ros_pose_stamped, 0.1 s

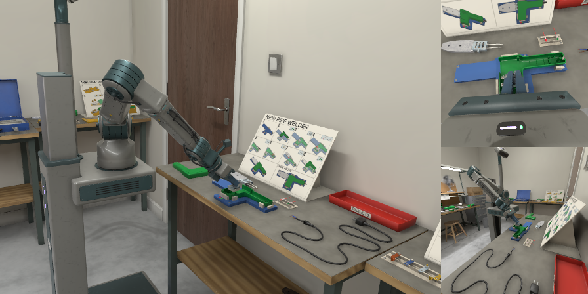R 411 -310 71, 73 0 -68, 0 -100 0, 5. Base. Camera -381 -1398 575, 53 80 -26, 84 -54 4
pose: {position: {x: 0.4106, y: -0.3102, z: 0.0706}, orientation: {x: 0.918, y: 0.001, z: 0.398, w: 0.002}}
gripper: {position: 0.0051}
base: {forward: 0.0000, left: 0.0000, turn_left: 0.000}

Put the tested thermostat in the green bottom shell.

pose: {position: {x: 0.4109, y: -0.3117, z: 0.0665}, orientation: {x: 0.918, y: 0.001, z: 0.398, w: 0.002}}
gripper: {position: 0.0000}
